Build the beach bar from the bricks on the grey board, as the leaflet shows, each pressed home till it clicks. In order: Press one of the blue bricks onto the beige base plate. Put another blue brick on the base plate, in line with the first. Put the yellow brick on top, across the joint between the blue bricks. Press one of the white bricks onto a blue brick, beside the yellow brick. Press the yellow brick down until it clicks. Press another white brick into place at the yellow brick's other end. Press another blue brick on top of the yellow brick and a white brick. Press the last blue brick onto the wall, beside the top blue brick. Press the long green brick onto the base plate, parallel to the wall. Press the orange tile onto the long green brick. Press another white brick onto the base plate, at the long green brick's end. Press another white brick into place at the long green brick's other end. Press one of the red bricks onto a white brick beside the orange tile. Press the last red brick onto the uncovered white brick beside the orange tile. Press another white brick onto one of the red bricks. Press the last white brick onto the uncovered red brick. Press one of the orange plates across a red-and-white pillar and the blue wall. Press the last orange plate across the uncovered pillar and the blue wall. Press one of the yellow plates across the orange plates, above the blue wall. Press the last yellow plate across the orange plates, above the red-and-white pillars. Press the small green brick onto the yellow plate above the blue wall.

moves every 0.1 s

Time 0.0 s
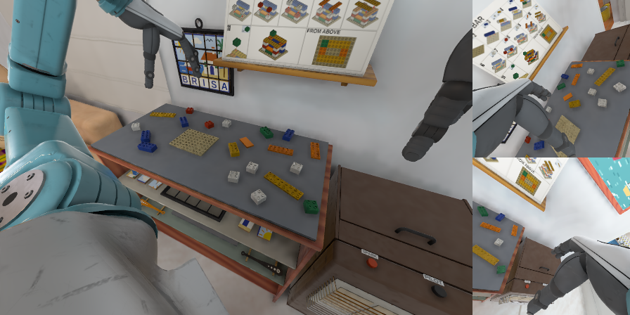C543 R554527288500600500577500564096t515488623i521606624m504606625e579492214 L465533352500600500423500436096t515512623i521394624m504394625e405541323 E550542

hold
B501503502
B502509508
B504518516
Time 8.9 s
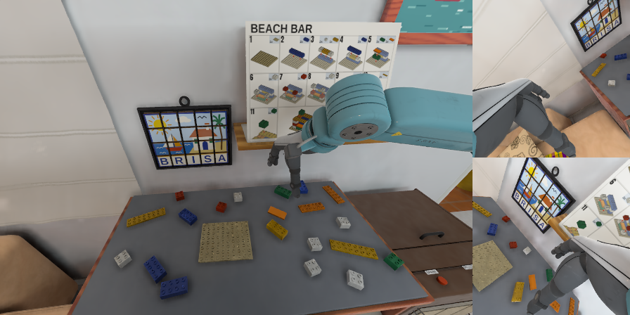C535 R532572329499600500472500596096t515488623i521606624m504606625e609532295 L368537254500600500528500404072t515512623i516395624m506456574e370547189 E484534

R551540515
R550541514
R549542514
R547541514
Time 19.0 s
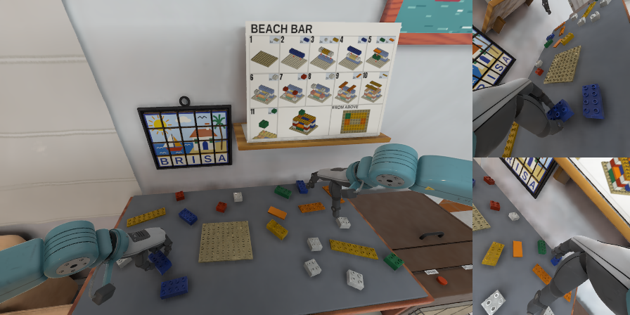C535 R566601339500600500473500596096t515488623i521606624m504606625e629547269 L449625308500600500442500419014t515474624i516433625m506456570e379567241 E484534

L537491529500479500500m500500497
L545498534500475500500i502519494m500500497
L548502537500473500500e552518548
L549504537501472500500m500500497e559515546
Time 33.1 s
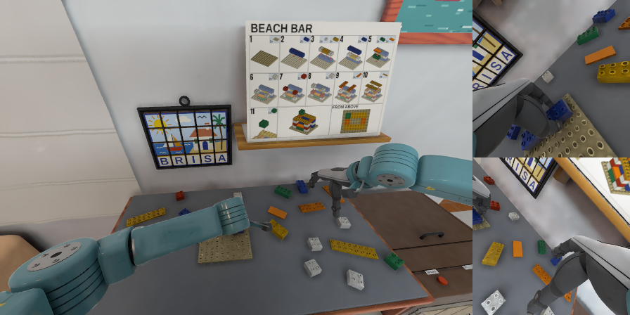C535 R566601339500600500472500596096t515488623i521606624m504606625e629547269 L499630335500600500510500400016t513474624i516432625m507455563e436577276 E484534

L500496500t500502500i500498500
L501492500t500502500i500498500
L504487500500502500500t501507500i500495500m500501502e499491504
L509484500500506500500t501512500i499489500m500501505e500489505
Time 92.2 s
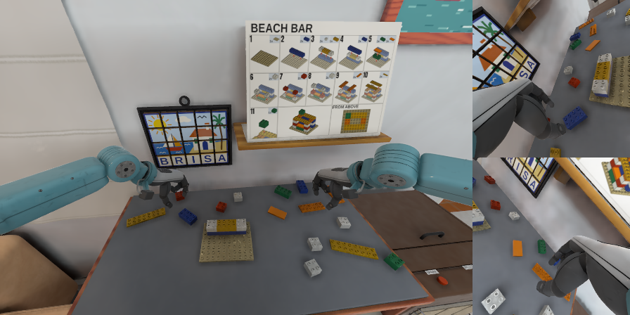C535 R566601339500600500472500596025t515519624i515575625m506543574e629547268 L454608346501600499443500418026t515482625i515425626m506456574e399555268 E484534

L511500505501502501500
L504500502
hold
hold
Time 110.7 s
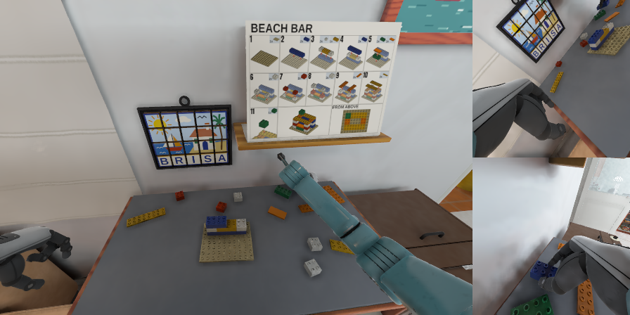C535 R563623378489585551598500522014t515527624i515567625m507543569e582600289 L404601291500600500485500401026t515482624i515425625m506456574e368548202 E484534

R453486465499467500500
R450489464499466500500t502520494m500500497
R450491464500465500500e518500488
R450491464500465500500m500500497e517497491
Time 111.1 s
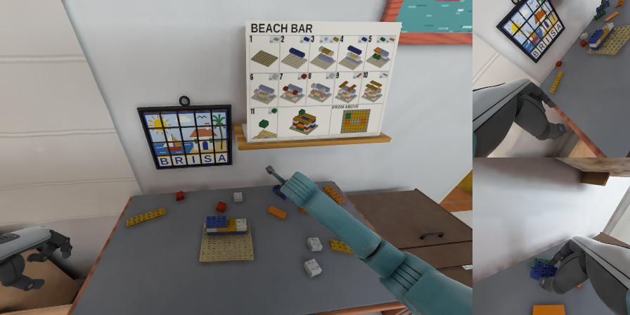C535 R544619365470586542580500559014t515527624i515567625m507543566e590601282 L404601291501600500485500401026t515482624i515425625m506456574e368548202 E484534

R450491465499465500500e512496495
R449490465500465500500e507496499
R448491465500465501500m500501499e504496503
R449492467499466501500e500495506
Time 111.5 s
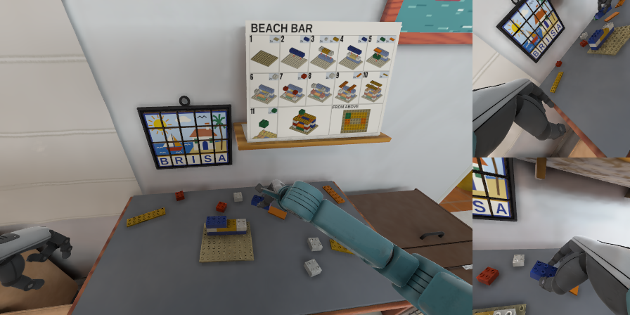C535 R520614347453586520537499593014t515527624i515567625m507544564e594600281 L404601291500600500485500401026t515482624i515425625m506456574e368548202 E484534

R454495470499470500500e496496507 L500500500
R461500474500474500500e494499506
R473507483500482501500e496502502
R485513491499490501500
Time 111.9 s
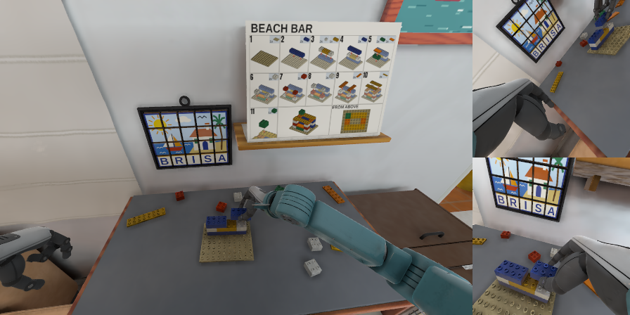C535 R504614336449586501501499600014t515527624i515567625m507544563e592599283 L404601291500600500485500401026t515482624i515425625m506456574e368548202 E484534

R494513497
R498510499
R500505500
hold
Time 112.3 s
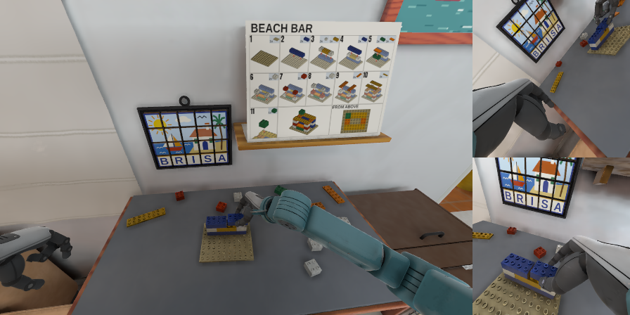C535 R502619335449586499498500600014t515527624i515567625m507544563e592600282 L404601291500600500485500401026t515482624i515425625m506456574e368548202 E484534

hold
hold
R499500499
R497500498
R497500497500499500500
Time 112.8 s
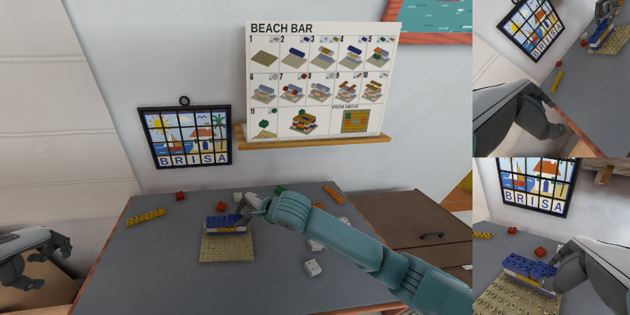C535 R502619335448586499498500600014t515527624i515567625m507544563e591601282 L404601291500600500485500401026t515482624i515425625m506456574e368548202 E484534

R498499498
R499500500
hold
R500502500
R500502500
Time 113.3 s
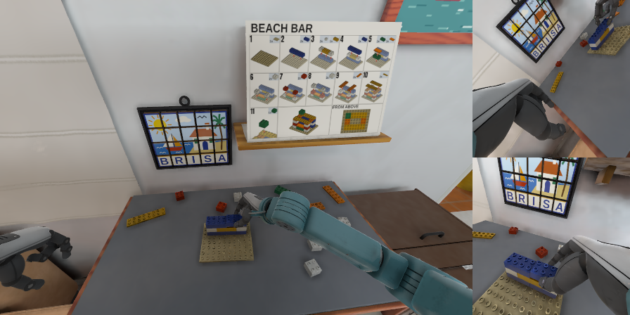C535 R501619334448586499497500600014t515527624i515567625m507544563e591601282 L404601291500600500485500401026t515482624i515425625m506456574e368548202 E484534

R500502500
hold
hold
R500505500t502528490i505473489m500501500
R499509500t502529489i505471488
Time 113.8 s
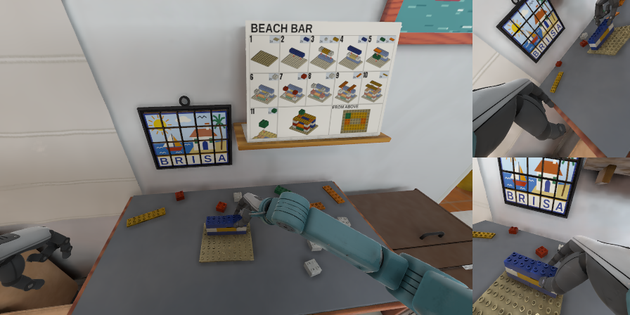C535 R501619334448586499497500600014t515527624i515567625m507544563e591601281 L404601291500600500485500401026t515482624i515425625m506456574e368548202 E484534

R498512500t503530489
R497514499t501530489
R498511499
R499509499
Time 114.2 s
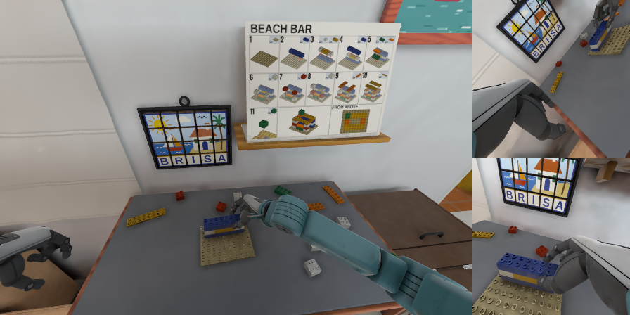C535 R501621335448585500498499600014t519527624i528565625m507545563e590602281 L404601291500600500485500401026t515482624i515425625m506456574e368548202 E484534

R500505499t500530488i491474489
R501500498
R502501499
R502503499t506530489i506471488
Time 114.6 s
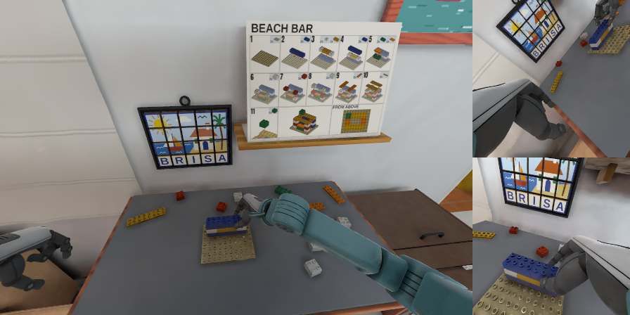C535 R501620334448585499497499600014t513527624i515567625m507545563e591602281 L404601291501600500485500401026t515482624i515425625m506456574e368548202 E484534

hold
Rt504530489
L500500500
R500507500
R498513501
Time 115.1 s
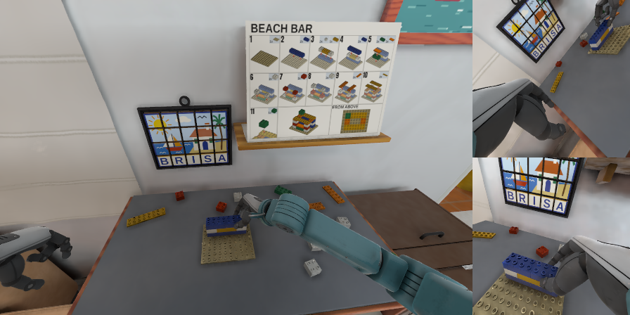C535 R501620335448585499497499600014t513526624i515566624m507545563e591602281 L404601291500600500485500401026t515482624i515425625m506456574e368548202 E484534

R498516501t503530489
Rt505531489i505473490
R499510500
R501503500
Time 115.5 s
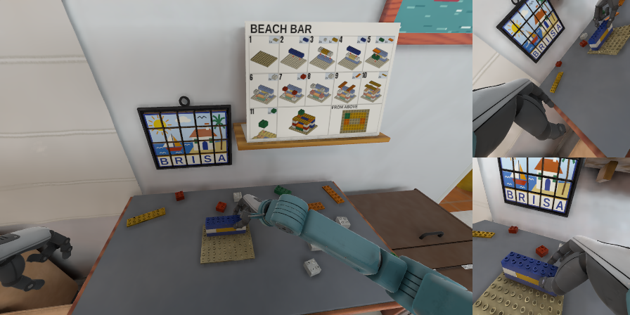C535 R501621335448585499497499600014t516526624i519566625m507545563e591602281 L404601291500600500485500401026t515482624i515425625m506456574e368548202 E484534

R501500500
R500500500
Rt502530489i501471488
hold
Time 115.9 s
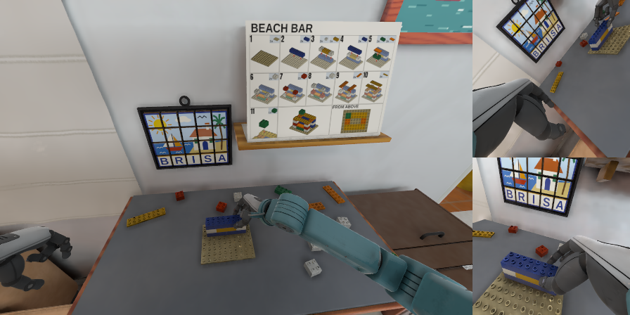C535 R501620335448586499497500600014t515527624i518567625m507545563e591602281 L404601291500600500485500401026t515482624i515425625m506456574e368548202 E484534

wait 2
R501501500t504523493i503478493
R501500500t501508498i501492498
R501499500t500499500i500501500
R500498500t500499500
R500495500t500499500i500502500
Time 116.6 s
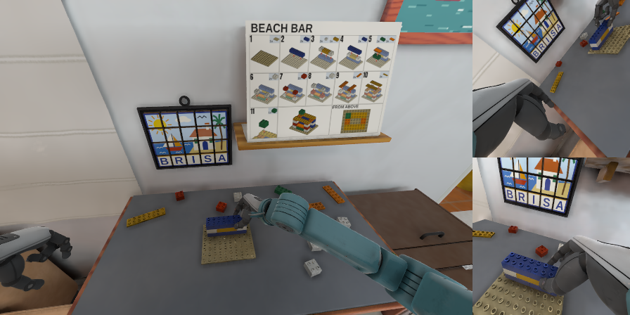C535 R501620334449586499497500600017t514525624i516568625m507545563e591602281 L404601291500600500485500401026t515482624i515425625m506456574e368548202 E484534

R501492500t500498500i500502500
R504487504500502499500t500493500i500506500m500499502
R510485509500505498500t501488500i500512500m500499505
R521487519500509497500t501490500i499509500m500498507e506489509
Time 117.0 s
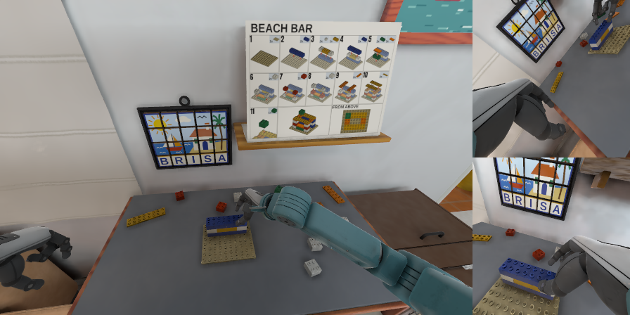C535 R502616336449586500499500600023t514521624i516573625m507545564e590600283 L404601291500600500485500401026t515482624i515425625m506456574e368548202 E484534

R532493528500513495500t501494500m500499507
R541500536499516493500m500500506
R545507540499518492500
R547510542498519492500m500500503
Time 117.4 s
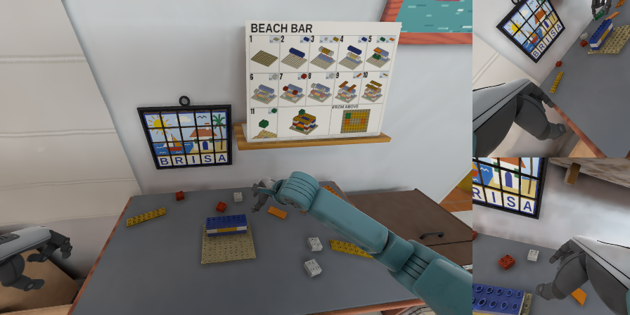C535 R517614348457590508518500598034t515513624i515580625m507543572e594596286 L404601291500600500485500401026t515482624i515425625m506456574e368548202 E484534

R547513542498519492500
R548514543498520493500e499492509
R546514542497519493500
R541514537497517494500
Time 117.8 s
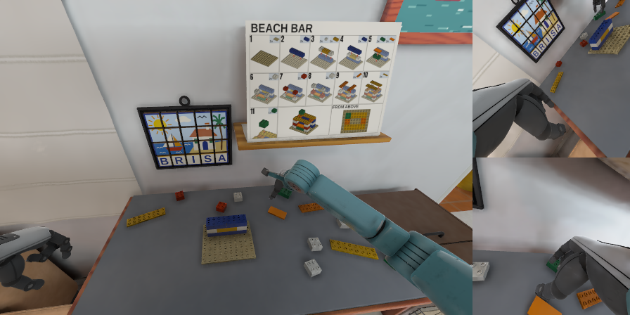C535 R540620368471595515548500588034t515513624i515580625m507543574e593593289 L404601291500600500485500401026t515482624i515425625m506456574e368548202 E484534

R533514530498514495500
R522511520499509496500
R511507511499505498500
R504504504
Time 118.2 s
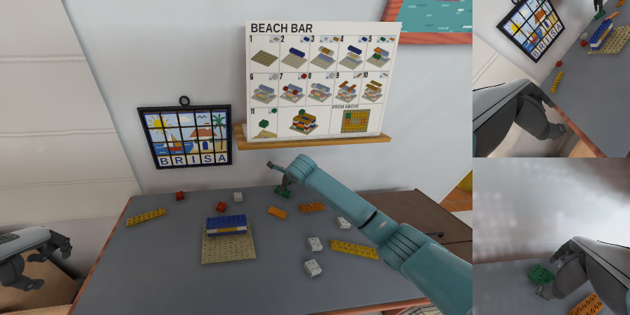C535 R550625377478596516559500580034t515513624i515580625m507543574e590592292 L404601291500600500485500401026t515482624i515425625m506456574e368548202 E484534

R501501501500501499500
R500500500
hold
hold
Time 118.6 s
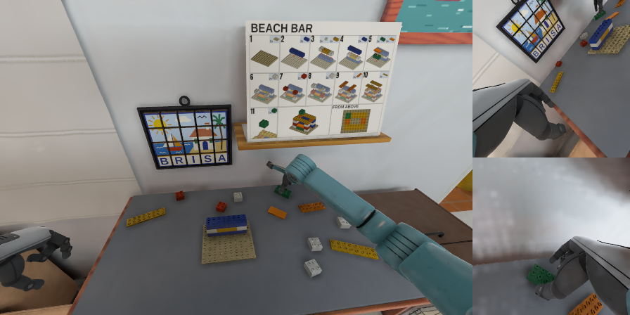C535 R550625378480597516561500580034t515513624i515580625m507543574e590592293 L404601291500600500485500401026t515482624i515425625m506456574e368548202 E484534

R500505500t500505500i500495500
R499509500
R499512500t500505500
R500511500t500504500i500495500
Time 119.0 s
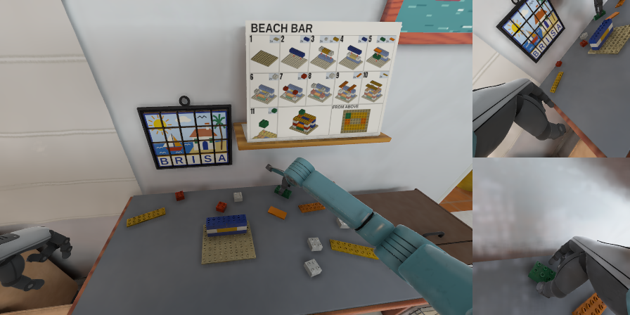C535 R550628378479597516561500580027t515517624i515576625m507543574e589593292 L404601291500600500485500401026t515482624i515425625m506456574e368548202 E484534

R500509499t500504500
R500505500t500504500i500496500
R500502500t500504500i500496500
Rt500504500i500496500
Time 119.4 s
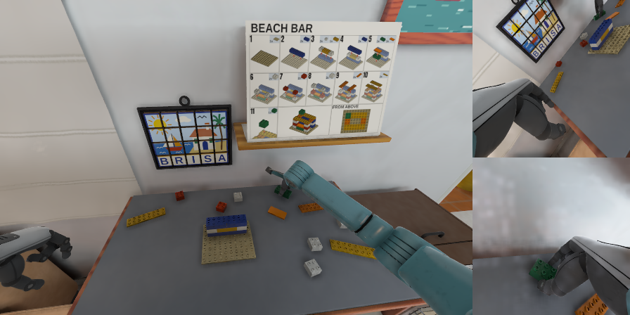C535 R550631378480597516561500580020t515522624i515570625m507543574e589593291 L404601291500600500485500401026t515482624i515425625m506456574e368548202 E484534

Rt500504500i500496500
Rt500504500i500496500
Rt500501500i500496500
Rt501506499i501494499m500500499
R498497498t501514496i502486496m500500497
R495493495500498500500t502521494i503481494
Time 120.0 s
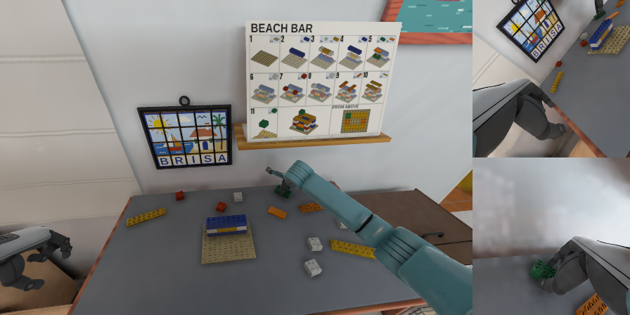C535 R550630378479597516561500580015t515525624i516567625m507543573e589593291 L404601291500600500485500401026t515482624i515425625m506456574e368548202 E484534

R487486486500495500500m500500497
R478481476500491500500t502521494i503480493m500500497e508498497
R468479465500487500500m500500497e508499496
R461478457500485500500m500500497e505500496
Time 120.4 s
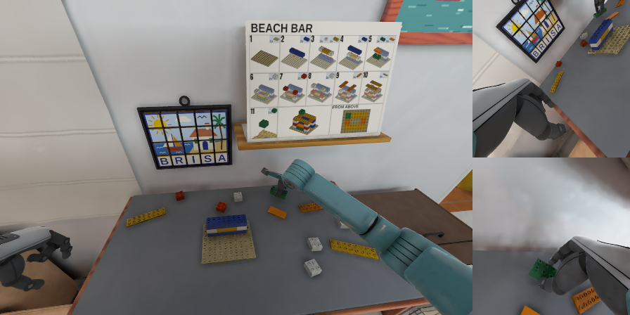C535 R541623368478596514551499586014t515526624i517566625m507543569e592593290 L404601291500600500485500401026t515482624i515425625m506456574e368548202 E484534

R457478453499483500500
R456478453499483500500m500500497
R456481453499482500500
R455483453500482500500m500500497
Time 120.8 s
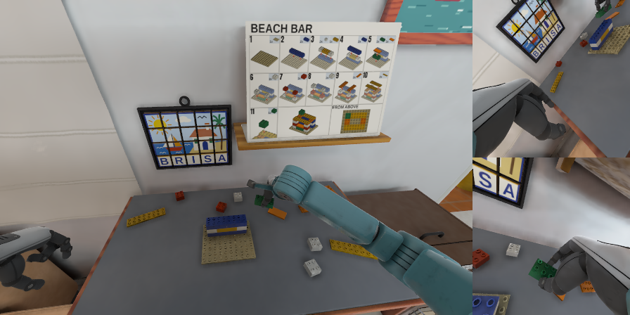C535 R523615349475597508528499596014t515526624i517566625m507543566e590595290 L404601291500600500485500401026t515482624i515425625m506456574e368548202 E484534

R455488452500482500500e483506505
R454495451499482500500e479507504
R456504453499483500500i501481494m500501498e478510500
R459511457499484500500e479513496
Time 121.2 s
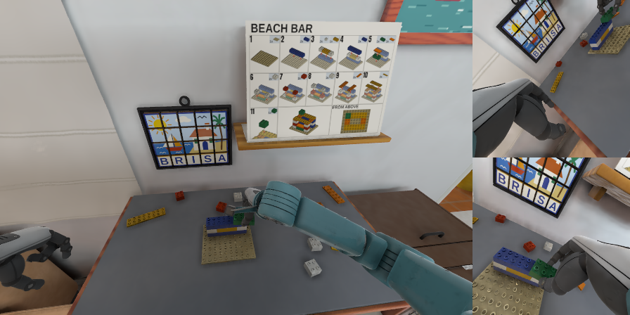C535 R505612329474597502503499600014t515526624i516566625m507544564e581598291 L404601291500600500485500401026t515482624i515425625m506456574e368548202 E484534

R468521466499487501500e486514492
R478528477500491501500e495513489
R489530488e502510488
R496526495500498500500
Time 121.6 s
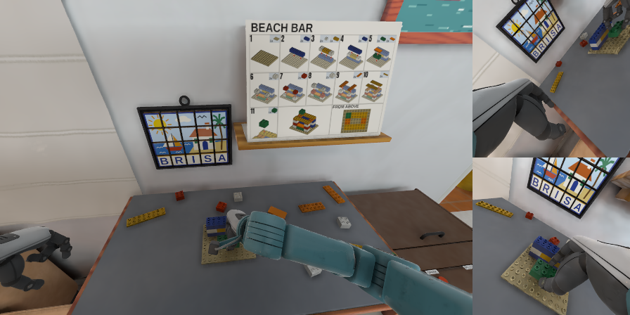C535 R495622318474597498490499599015t515526624i515566625m507544563e578603287 L404601291500600500485500401026t515482624i515425625m506456574e368548202 E484534

R499519499
R500512500
hold
hold
